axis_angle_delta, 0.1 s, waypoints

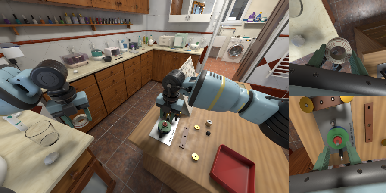R 551 -46 106, 0 0 -100, -35 -93 0, 39. L 429 317 161, 0 -1 -100, 63 -77 1, 56. Base. Head 9 37. Camera 212 13 487, 79 12 -60, 15 -99 0

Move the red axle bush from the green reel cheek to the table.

right position: 0.0 0.0 -3.6; rotation: 0.26 -0.03 -0.96 0.7
left position: 0.0 0.0 0.0; rotation: 0.05 -0.24 0.97 0.5; gripper: 4.8
base: 0.0 -0.1 0.0
head: 0.2 -0.1
